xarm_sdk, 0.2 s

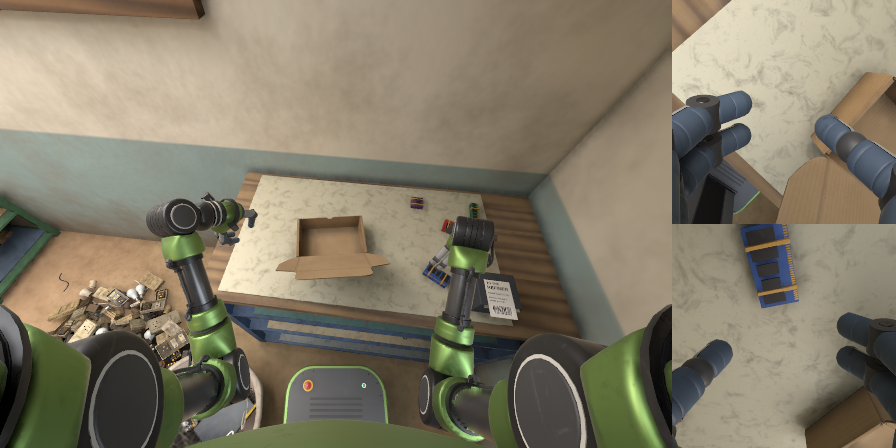R 464 -328 1008, 5 9 -99, -72 70 3, 66, tips 0 -42 146, 12 41 147, -12 41 147. L 503 270 1089, 26 0 -97, 62 -76 17, 40, tips 0 29 145, 12 -28 147, -12 -28 147. Base. Head 0 56. Camera 104 0 1718, 56 0 -83, 0 -100 0
right.set_servo_cartesian([464.0, -328.3, 1008.2, 178.3, 5.8, -134.4])
right.set_gripper_position(447)
right.move_thumb(0.0, -42.3, 146.1)
right.move_index(11.5, 41.1, 147.0)
right.move_middle(-11.5, 41.4, 146.6)
left.set_servo_cartesian([503.3, 269.9, 1089.5, 170.1, -11.4, 41.1])
left.set_gripper_position(268)
left.move_thumb(0.0, 28.6, 145.3)
left.move_index(11.5, -28.3, 146.5)
left.move_middle(-11.5, -28.4, 146.8)
base.move(0.0, 0.0, 0.0)
head.move(0.0, 56.1)

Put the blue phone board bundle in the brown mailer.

right.set_servo_cartesian([450.5, -346.3, 995.5, 180.1, 0.0, -130.3])
right.set_gripper_position(451)
right.move_thumb(0.0, -42.5, 146.1)
right.move_index(11.5, 41.4, 147.0)
right.move_middle(-11.5, 41.7, 146.7)
left.set_gripper_position(270)
left.move_thumb(0.0, 27.9, 145.0)
left.move_index(11.5, -28.1, 146.5)
left.move_middle(-11.5, -28.2, 146.7)
base.move(0.0, -0.1, 0.0)
head.move(0.1, 56.0)
